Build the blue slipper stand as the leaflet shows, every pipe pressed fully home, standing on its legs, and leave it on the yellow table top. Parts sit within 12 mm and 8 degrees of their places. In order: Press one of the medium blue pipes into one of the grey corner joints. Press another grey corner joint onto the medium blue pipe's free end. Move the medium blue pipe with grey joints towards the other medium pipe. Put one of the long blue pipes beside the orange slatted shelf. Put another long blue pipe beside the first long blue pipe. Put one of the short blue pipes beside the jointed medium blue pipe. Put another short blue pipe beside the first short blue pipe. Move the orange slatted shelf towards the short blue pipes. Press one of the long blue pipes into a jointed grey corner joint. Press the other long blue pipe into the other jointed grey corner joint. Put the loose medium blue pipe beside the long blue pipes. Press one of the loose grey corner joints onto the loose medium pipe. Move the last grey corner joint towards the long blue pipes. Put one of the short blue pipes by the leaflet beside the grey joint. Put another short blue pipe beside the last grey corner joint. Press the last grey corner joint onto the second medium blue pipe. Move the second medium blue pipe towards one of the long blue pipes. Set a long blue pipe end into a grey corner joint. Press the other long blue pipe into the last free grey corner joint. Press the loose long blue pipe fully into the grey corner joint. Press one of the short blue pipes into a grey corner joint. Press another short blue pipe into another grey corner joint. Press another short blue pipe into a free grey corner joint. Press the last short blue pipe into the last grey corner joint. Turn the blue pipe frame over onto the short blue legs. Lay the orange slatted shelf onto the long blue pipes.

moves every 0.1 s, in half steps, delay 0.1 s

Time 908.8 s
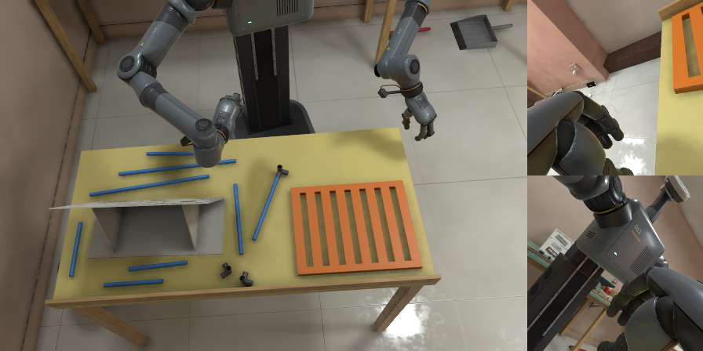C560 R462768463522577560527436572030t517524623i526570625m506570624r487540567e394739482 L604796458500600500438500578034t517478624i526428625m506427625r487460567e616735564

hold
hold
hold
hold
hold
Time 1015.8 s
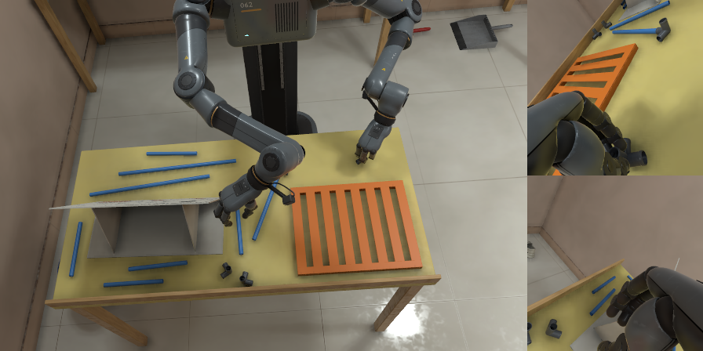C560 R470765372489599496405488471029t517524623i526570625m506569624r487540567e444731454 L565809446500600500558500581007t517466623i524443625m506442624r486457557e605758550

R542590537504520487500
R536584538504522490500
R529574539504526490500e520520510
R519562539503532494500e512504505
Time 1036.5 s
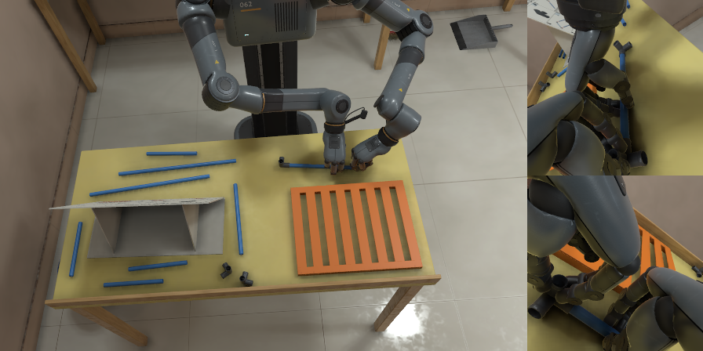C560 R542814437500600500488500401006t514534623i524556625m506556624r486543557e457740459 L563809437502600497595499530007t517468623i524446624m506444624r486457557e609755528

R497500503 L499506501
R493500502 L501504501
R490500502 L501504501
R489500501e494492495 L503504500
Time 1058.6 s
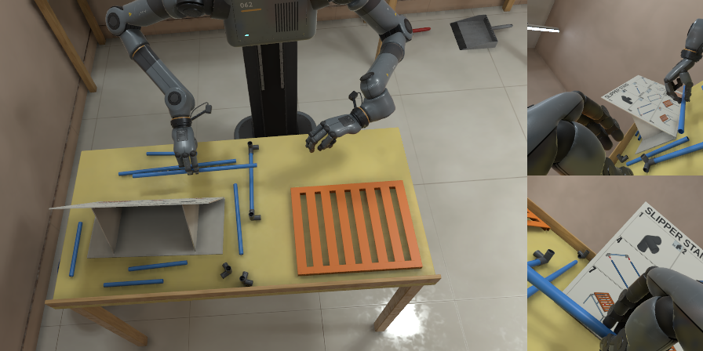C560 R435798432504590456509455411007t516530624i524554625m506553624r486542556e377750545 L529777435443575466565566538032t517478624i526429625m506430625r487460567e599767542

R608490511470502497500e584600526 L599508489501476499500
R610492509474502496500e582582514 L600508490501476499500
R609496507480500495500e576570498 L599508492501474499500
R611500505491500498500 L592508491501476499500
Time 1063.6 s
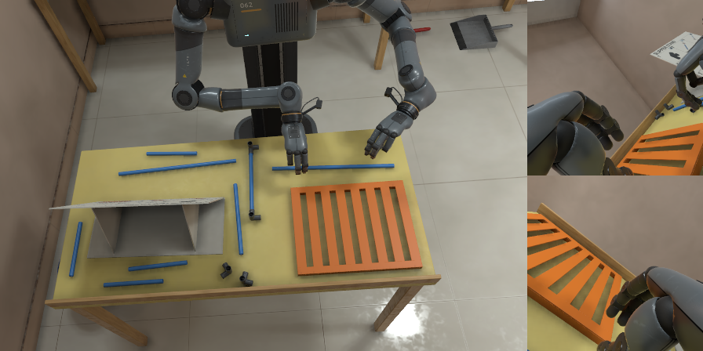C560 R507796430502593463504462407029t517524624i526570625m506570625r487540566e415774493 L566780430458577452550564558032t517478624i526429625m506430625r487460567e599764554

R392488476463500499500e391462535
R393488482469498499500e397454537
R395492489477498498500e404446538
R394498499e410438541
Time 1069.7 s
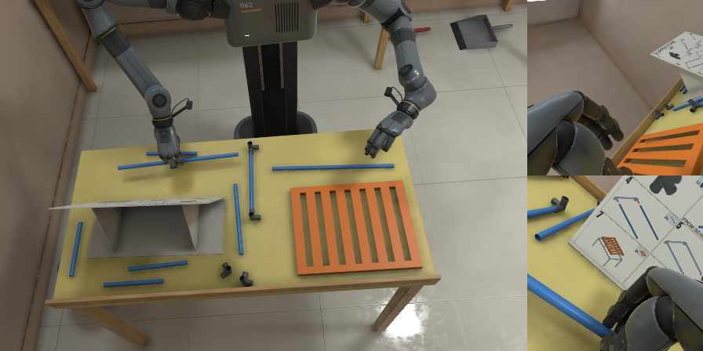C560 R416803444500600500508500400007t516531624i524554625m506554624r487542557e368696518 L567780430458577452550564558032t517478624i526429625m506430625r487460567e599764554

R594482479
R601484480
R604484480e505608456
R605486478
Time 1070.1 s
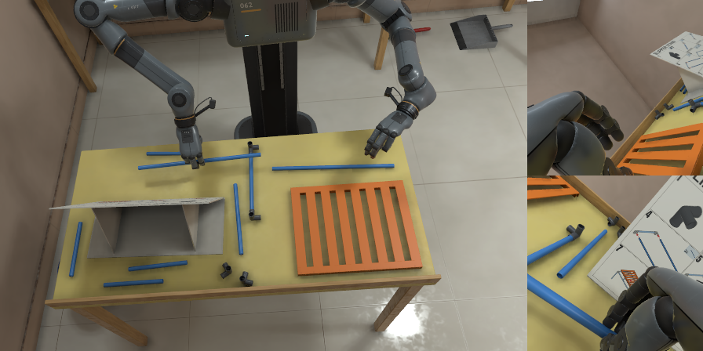C560 R437799439500600500507500400007t516531624i524554625m506554624r487542557e367716513 L566780430458577452551564558032t517478624i526429625m506430625r487460567e599764554

R605486478500502500500
R605488478
R604486477
R604486480
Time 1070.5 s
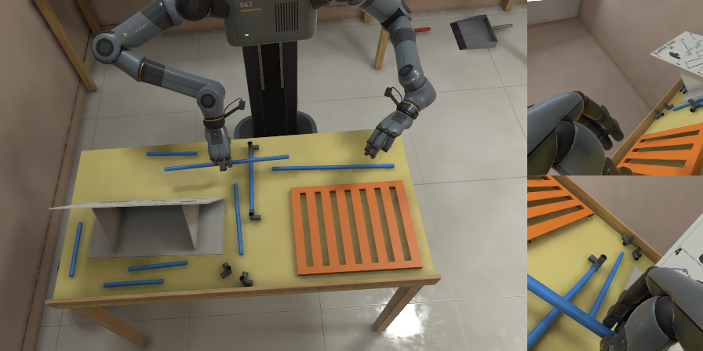C560 R460796435500600500506500400007t516531624i524554625m506554624r487542557e376739498 L566780430458577452551564558032t517478624i526429625m506430625r487460567e599764554

R603490487e574564426
R602496497500502500500e577554432
R601502510e583552443
R600508523e584550457
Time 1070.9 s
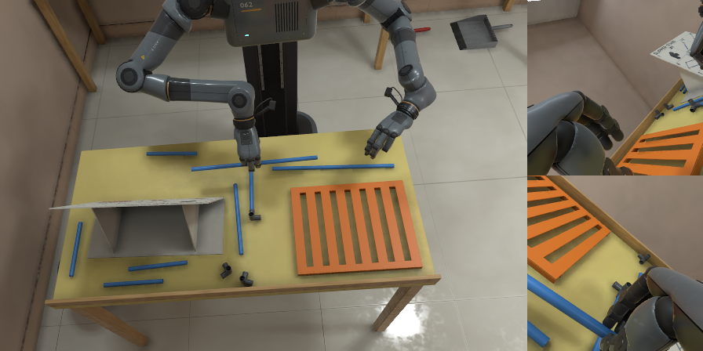C560 R482796434499600500506500400007t516531624i524554625m506554624r487542557e393752484 L566780430458577452550564558032t517478624i526429625m506430625r487460567e599764554

R600514533e586546464
R597516538499502499500e588542471
R597516541e589536478
R600518541t505523492r500501499e594530482
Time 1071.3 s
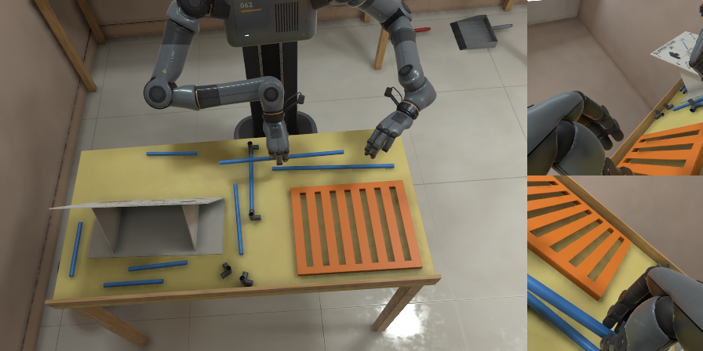C560 R504799441500600499505499400007t516531624i524554625m506554624r487542557e413761477 L566780430458577452551564558032t517478624i526429625m506430625r487460567e599764554

R600518541501500499500e597526487
R597518541e596522495
R596518540501502499500e595518499
R590518537e592512505
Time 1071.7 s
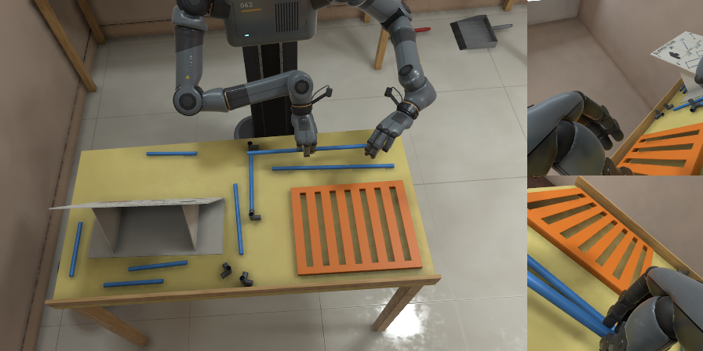C560 R525803450500600500504500400007t517531624i524554625m506554624r486543556e434766475 L566780430458577452550564558032t517478624i526429625m506430625r487460567e599764554

R578522532e577508510
R558530525e557506511
R535534515
R515536508
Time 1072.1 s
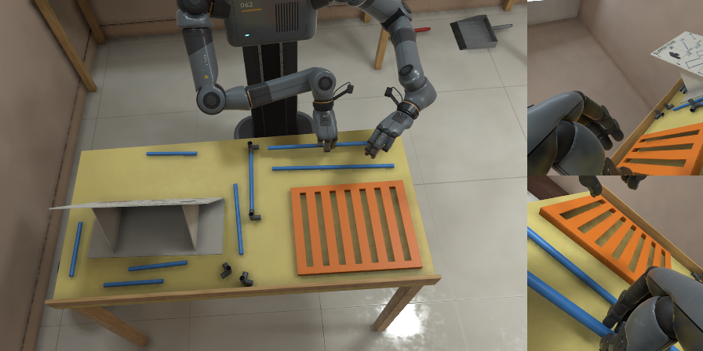C560 R538809456500600500504500400007t517531624i524554625m506554624r486543556e447768478 L567780430458577452550564558032t517478624i526429625m506430625r487460567e599764554

R506530503
R500522500t503523493i499487495m500493497
R500512500
hold
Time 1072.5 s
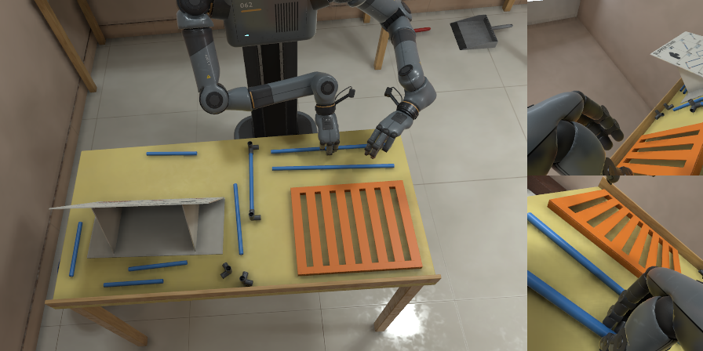C560 R539814456500600500504500400007t516531624i524554625m506554624r486543556e447769479 L566780430458577452550564558032t517478624i526429625m506430625r487460567e599764554

hold
Rt503517495i499490496m500494497
Rt501506499i500496499m500498499
Rt500499500i500501500m500501500
Rt500499500
Rt500499500i500502500m500502500
Rt500498500i500502500m500503500
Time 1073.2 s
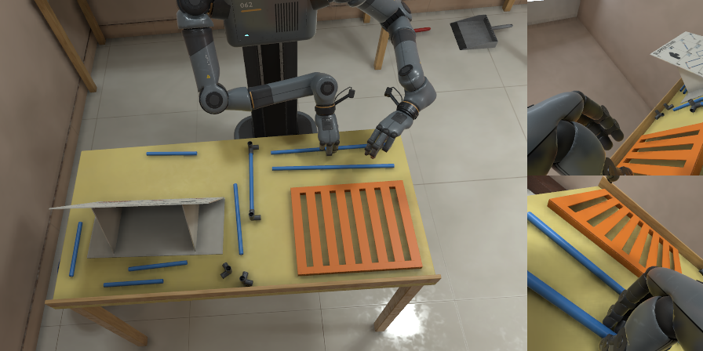C560 R539814456501600500504500400011t516529625i524556626m506556625r486543556e447769479 L566780430458577452550564558032t517478624i526429625m506430625r487460567e599764554

Rt500496499i501509500m500507500r500499502
Rt501491498i501514500m500511500r500499505
Rt501492499i501514500m500512500r500499505
Rt500497500i501508499r500499505
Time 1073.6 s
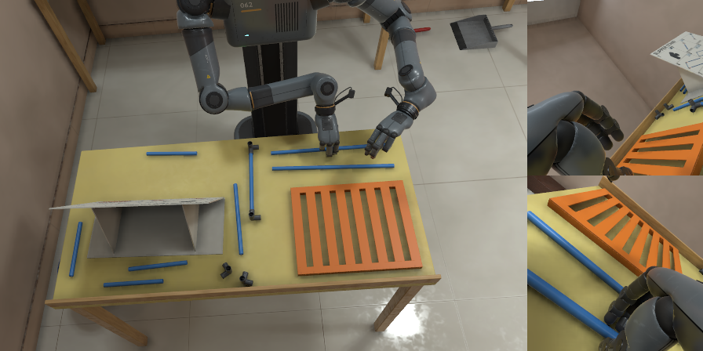C560 R539814456500600500504500400026t517523624i525566626m506565624r487542559e447769479 L566780430458577452550564558032t517478624i526429625m506430625r487460567e599764554

Rt500501500r500499505
Rr500499505
R500498500
R499492501
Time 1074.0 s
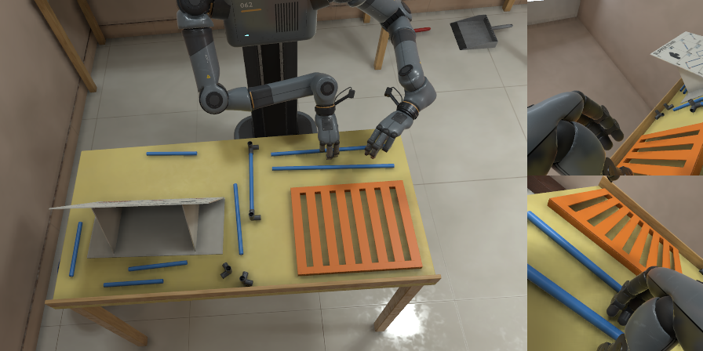C560 R539814456500600500504500400032t517522623i526571625m506571625r487541566e447769479 L566780430458577452550564558032t517478624i526429625m506430625r487460567e599764554

R499482501i500499500
R499468499
R501456499499500501500t500501500m500499500
R504452496493496499500t500504500i500499500m500498500e503484484
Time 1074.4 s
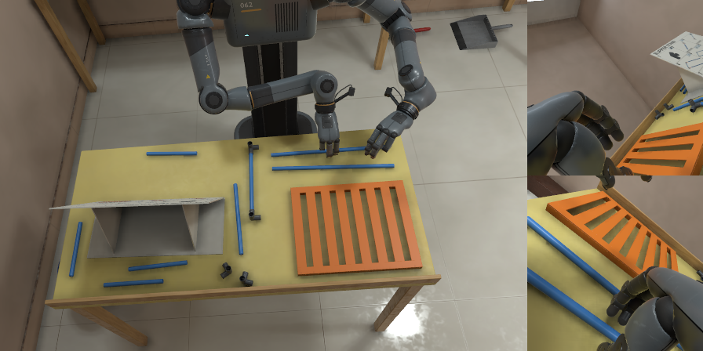C560 R539809456500600500504500400032t517522623i526570625m506571625r487541566e447768478 L566780430458577452550564558032t517478624i526429625m506430625r487460567e599764554

R508454491486492498500t500501500m500499500
R510464485479488497500t500504500i500498500m500498500
R513472482474484496500t500499500i500499500m500501500
R516478479471482493500m500501500
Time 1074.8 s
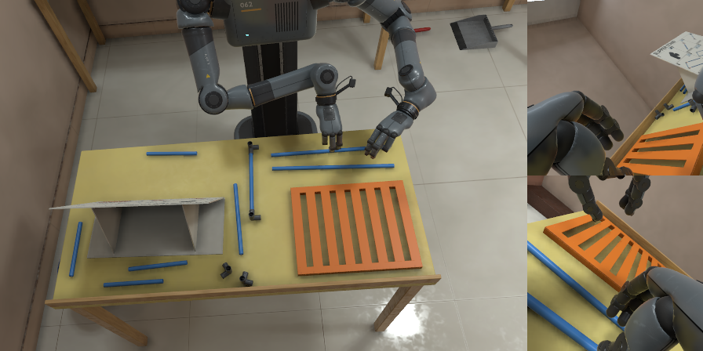C560 R541800453503599488511487401027t517526623i526569624m506569624r487541566e447764474 L566780430458577452550564558032t517478624i526429625m506430625r487460567e599764554

R516482476470482492500i500501500m500501500
R516484476468482493500
R514484478468482493500e490476478
R512484478471482493500e486476477
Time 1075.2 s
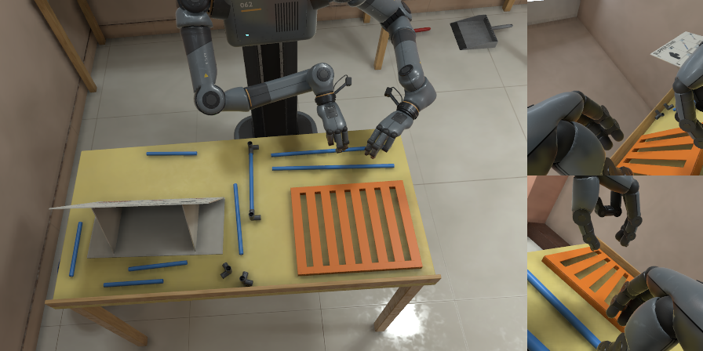C560 R545796447510594466523465409029t517524623i526570625m506570625r487541566e444760469 L566780430458577452550564558032t517478624i526429625m506430625r487460567e599764554

R505486480473480492500e478478480
R489488485475476491500e456478480
R471492493483472492500e437474481
R453496498487470494500e415468484
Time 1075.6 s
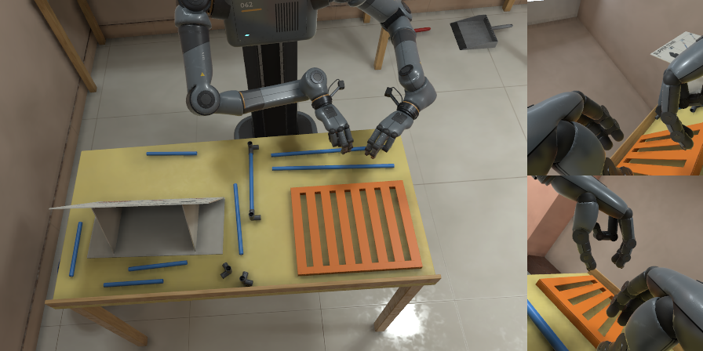C560 R544793443522585452534447422030t517524623i526570625m506570625r487541566e436755465 L567780430458577452550564558032t517478624i526429625m506430625r487460567e599764554

R441500503490466494500e402460490
R435500507493464493500e395452497
R432500507494464492500e397448504
R432502507493464493500e403448513
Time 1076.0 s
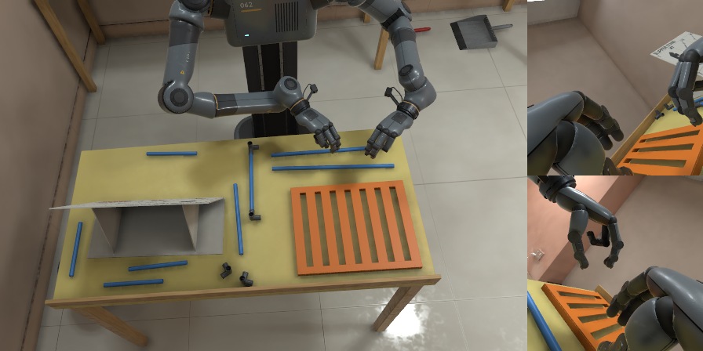C560 R532792444538580454549440437030t517524623i526570625m506570625r487541566e414745464 L566780430458577452550564558032t517478624i526429625m506430625r487460567e599764554

R432502507494464495500e408448522
R434502508494464495500e417448527
R434502511494464495500e428448530
R438504522499464499500e439444526
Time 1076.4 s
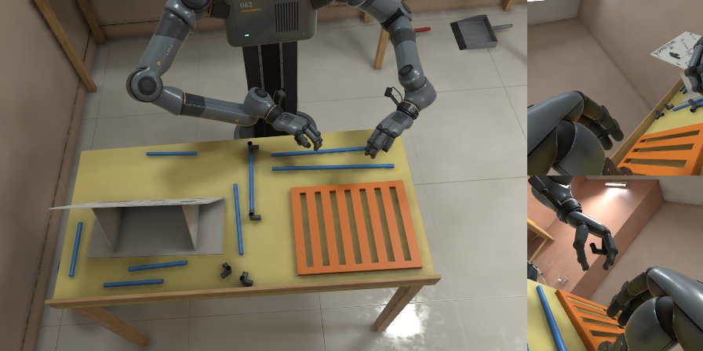C560 R518792446553576462561435455030t517524623i526570625m506570625r487541566e396734469 L566780430458577452550564558032t517478624i526429625m506430625r487460567e599764554

R442506532500464503500e452442521
R446510543502466507500e467440513
R450510550505466510500
R462508546506472511500
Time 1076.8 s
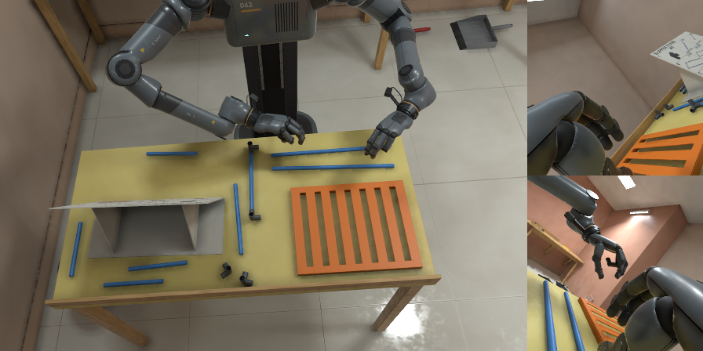C560 R506794455558577476572437472030t517524623i526570625m506570625r487541566e388721473 L566780430458577452550564558032t517478624i526429625m506430625r487460567e599764554

R472506537505478510500e509440484
R481504534503480505500e543424458 Le501498499
R487502526504484504500e564422447
R490502515502490504500e560436457
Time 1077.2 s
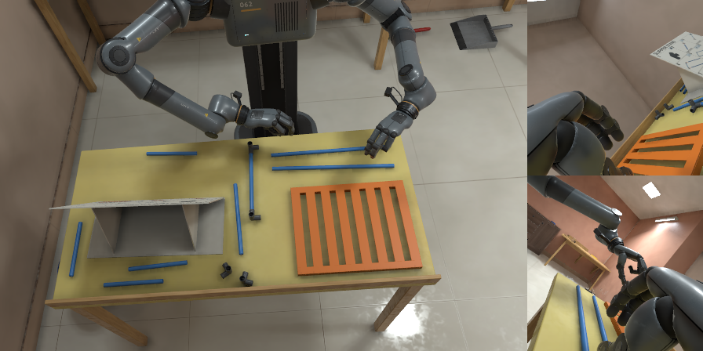C560 R500795463557581487579441483030t517524623i526570625m506570625r487541566e395707466 L566780430458577452551564558032t517478624i526429625m506430625r487460567e599764554

R493500505e537464477
R496500502501498501500
hold
hold
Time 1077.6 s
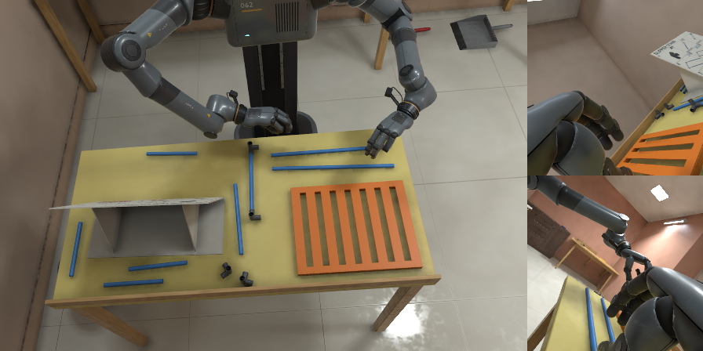C560 R498795465556582490581443485030t517524623i526570625m506570625r487541566e399702463 L566780430458577452550564558032t517478624i526429625m506430625r487460567e599764554

hold
B500500504
B500500510
R500500500 B500500518
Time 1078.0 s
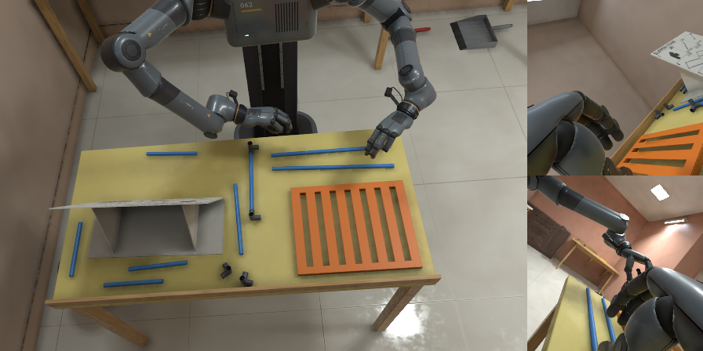C560 R499795464556582490581443485030t517524623i526570625m506570625r487541566e400702462 L567780431458577452550564558032t517478624i526429625m506430625r487460567e599764555

B500500525
R503500500 L501500501 B500500532
L503500503 B500500538
B500500544
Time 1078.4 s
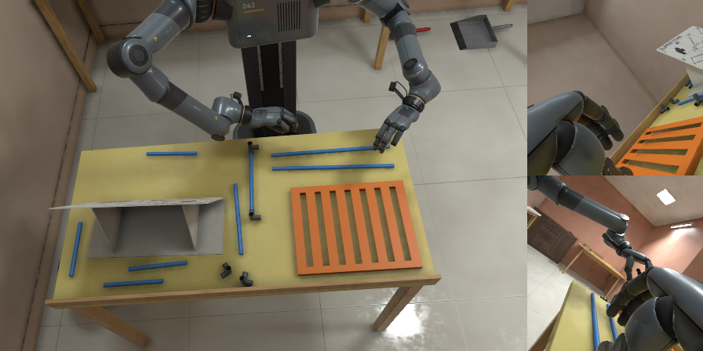C560 R506795465557582495582443492030t517524623i526570625m506570625r487541566e409702454 L576780437462577448545564562032t517478624i526429625m506430625r487460567e598764565

B500500550
B500500555
B500500560
R501500501 B500500564
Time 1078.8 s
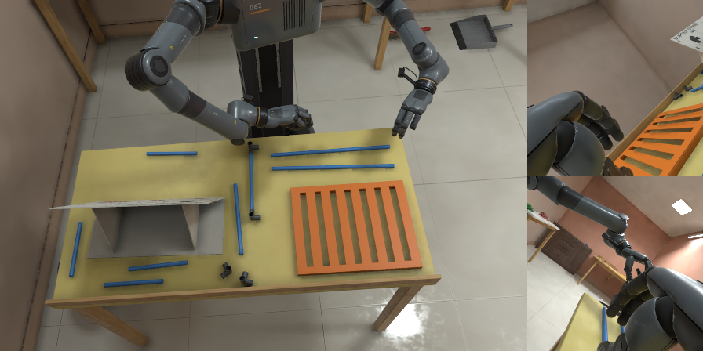C560 R518795468557582503582443504030t517524623i526570625m506570625r487541566e425702442 L593780451470577443535564568032t517478624i526429625m506430625r487460567e594764582

L501500501 B500500569
B500500573
L501500501500498500500 B500500577
B500500580
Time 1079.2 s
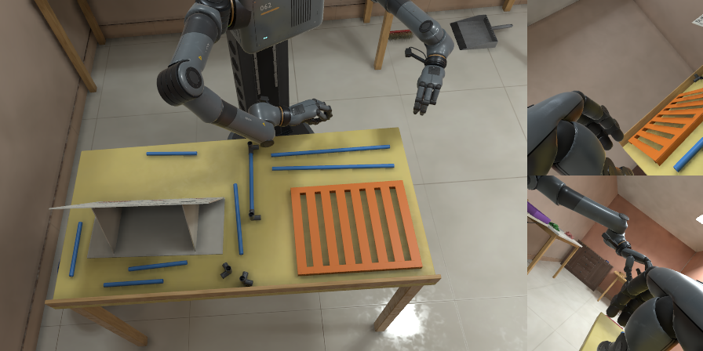C560 R535795476555582515579443521030t517524623i526570625m506570625r487541566e449702430 L611780475483577438520564574032t517478624i526429625m506430625r487460567e585764603

B500500583
B500500585
B500500586
B500500586
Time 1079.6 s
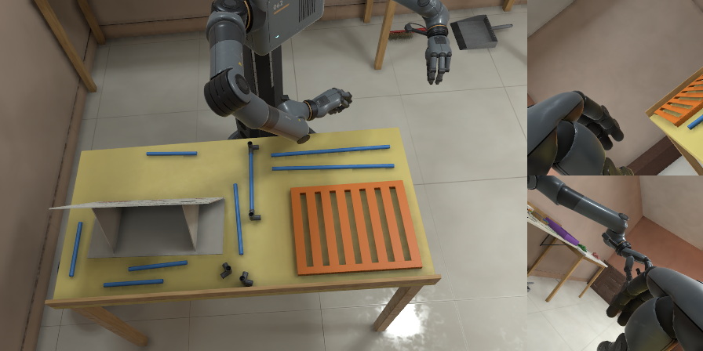C560 R552795488550582528572443540030t517524623i526570625m506570625r487541566e480702423 L626780506499577436501564577032t517478624i526429625m506430625r487460567e569764624

B500500586
B500500586
B500500585
B500500584
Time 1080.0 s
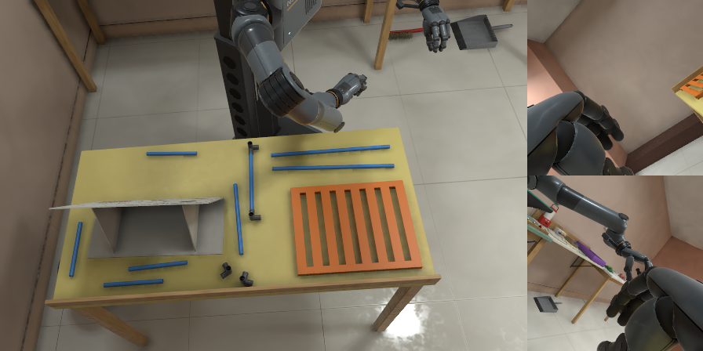C560 R565795505541582540559443557030t517524623i526570625m506570625r487541566e513702424 L632780541515577438481564575032t517478624i526429625m506430625r487460567e547764641

B500500581
B500500578
B500500575
B500500572
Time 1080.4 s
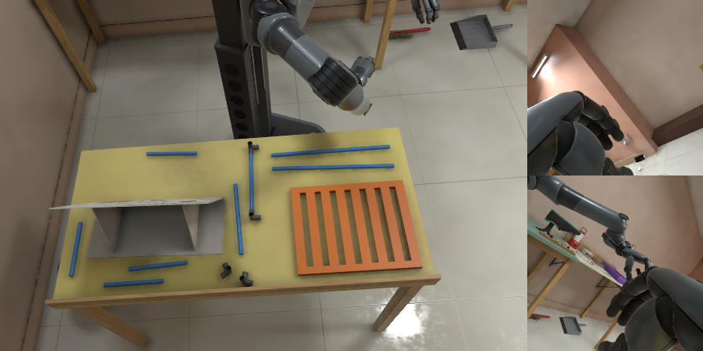C560 R574795524530582549544443569030t517524623i526570625m506570625r487541566e542702433 L630780575530577443464564568032t517478624i526429625m506430625r487460567e524764651

B500500567
B500500563
B500500558
L500498497 B500500552
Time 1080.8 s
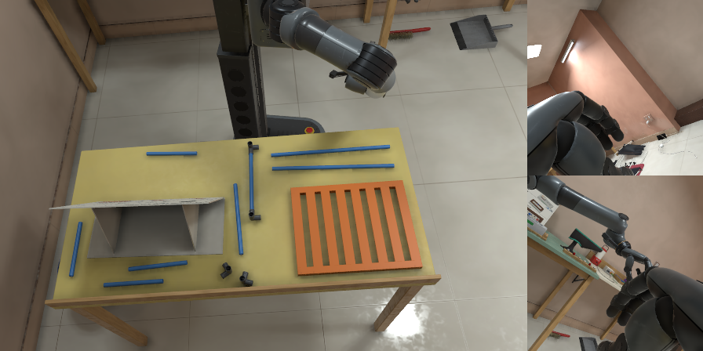C560 R577795541520582554529443577030t517524623i526570625m506570625r487541566e563702444 L623780602540577450452564560032t517478624i526429625m506430625r487460567e504764656

B500500545
B500500539
B500500534
B500500527
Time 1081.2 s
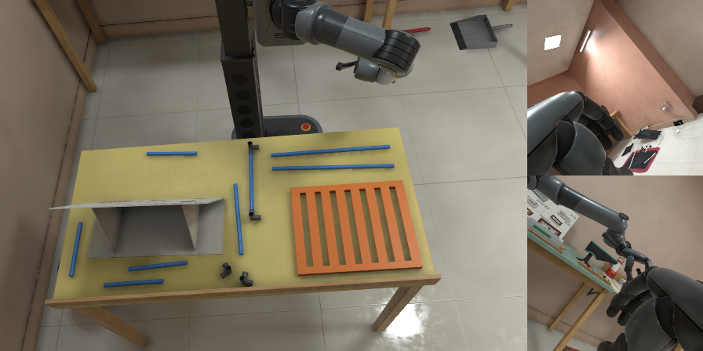C560 R577795552513582556519443580030t517524623i526570625m506570625r487541566e575702454 L614780618547577456444564553032t517478624i526429625m506430625r487460567e491764656

R500500497 B500500521
L501500499 B500500514
L503500497500502500500 B500500507
B497500501
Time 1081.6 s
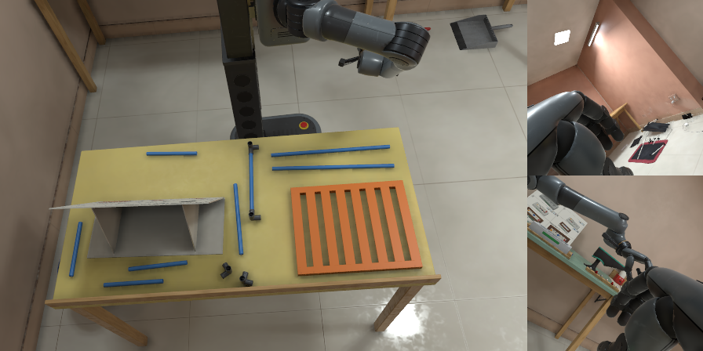C560 R577795557510582556514443581030t517524623i526570625m506570625r487541566e580702458 L610780625549577459441564549032t517478624i526429625m506430625r487460567e486764656

B489500499
B479500499
B467500500
B457500500
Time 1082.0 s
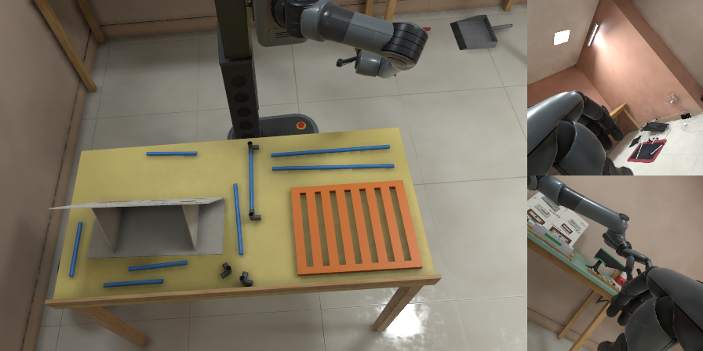C560 R572795556509582556514443581030t517524623i526570625m506570625r487541566e571702457 L605780625548577458441564550032t517478624i526429625m506430625r487460567e478764656

B449500499
L496498499 B442500499
B437500499
B434500500
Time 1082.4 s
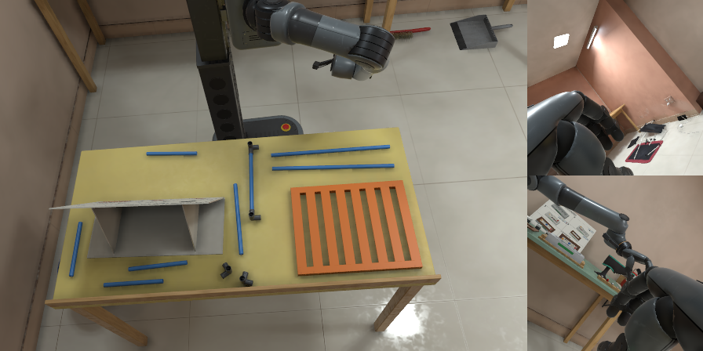C560 R548795554509582556514443581030t517524623i526570625m506570625r487541566e547702455 L582780622548577458441564550032t517478624i526429625m506430625r487460567e454764654

B434500500
B434500500
B436500500
B440500500
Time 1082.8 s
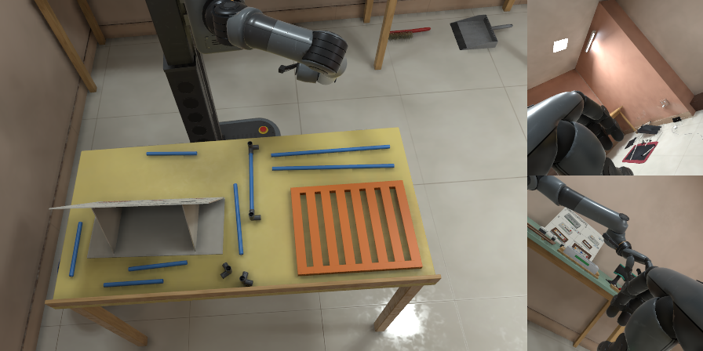C560 R519795552510582556514443581030t517524623i526570625m506570625r487541566e518702452 L553780620549577458442564550032t517478624i526429625m506430625r487460567e425764651

B447500500
B454500500
B464500500
L504502501500500500500 B474500500
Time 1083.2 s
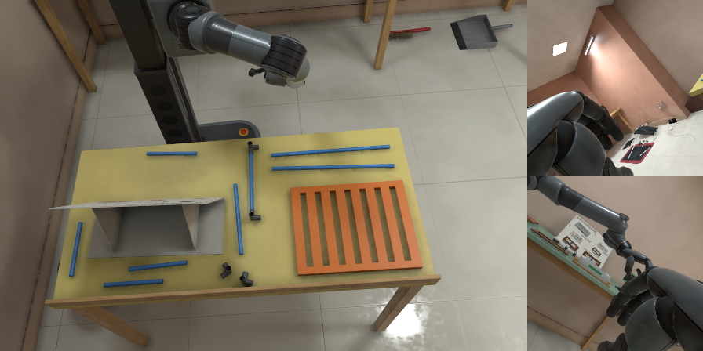C560 R497795550510582556514443581030t517524623i526570625m506570625r487541566e498702451 L530780618549577458442564550032t517478624i526429625m506430625r487460567e405764650

B485500500
B495500498
B500500494
B501500486
